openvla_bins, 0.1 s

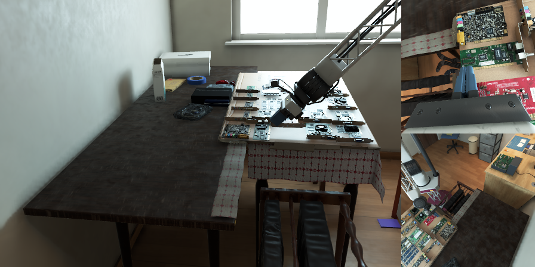R 276 -48 1382, -64 65 41, 18 -39 90, 0. Camera 595, -4 -92 -39

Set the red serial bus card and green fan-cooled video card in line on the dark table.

117 130 123 128 128 128 0
